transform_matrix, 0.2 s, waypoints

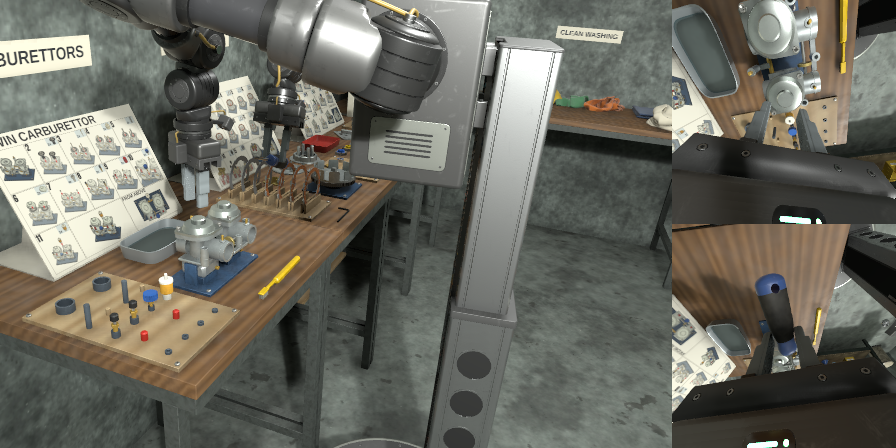R 380 -204 1049, 0 34 -94, -100 1 0, 30. L 446 67 1033, 1 0 -100, -84 55 0, 37. Base. Camera -19 987 1428, 18 -90 -40, -97 -23 6
right matrix: -0.007 -1.000 0.004 0.380 -0.940 0.008 0.341 -0.204 -0.341 -0.001 -0.940 1.049; gripper: 0.030
left matrix: -0.547 -0.837 0.005 0.446 -0.837 0.547 0.002 0.067 -0.005 -0.003 -1.000 1.033; gripper: 0.037
base: 0.000 0.000 0.000

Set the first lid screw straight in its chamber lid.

right matrix: -0.008 -1.000 0.003 0.381 -0.940 0.008 0.341 -0.204 -0.341 -0.001 -0.940 1.049; gripper: 0.000
left matrix: -0.547 -0.837 0.004 0.447 -0.837 0.547 0.002 0.067 -0.004 -0.003 -1.000 1.032; gripper: 0.050
base: 0.000 0.000 -0.001
